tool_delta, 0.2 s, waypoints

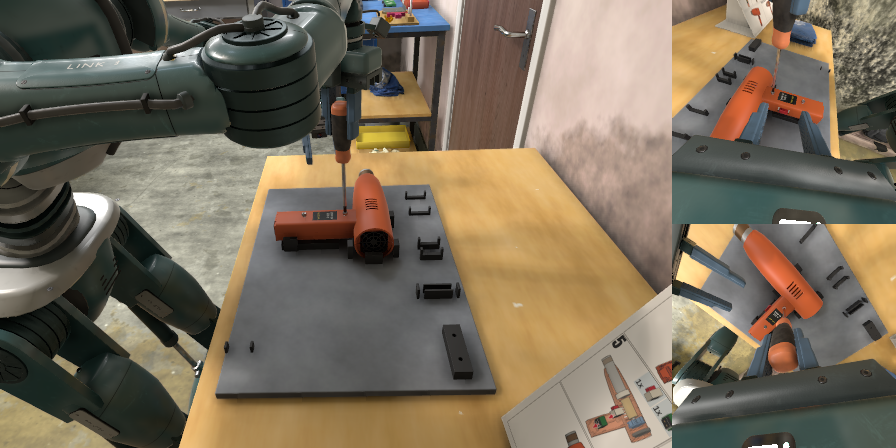R -1 271 649, -1 100 -1, 85 0 -53, 28. L -37 364 748, 11 45 -89, -99 1 -12, 44. Base. Camera 497, -2 57 82, 100 4 0

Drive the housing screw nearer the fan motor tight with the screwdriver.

R500500504501500592490 L501501500500500500499 B500500500
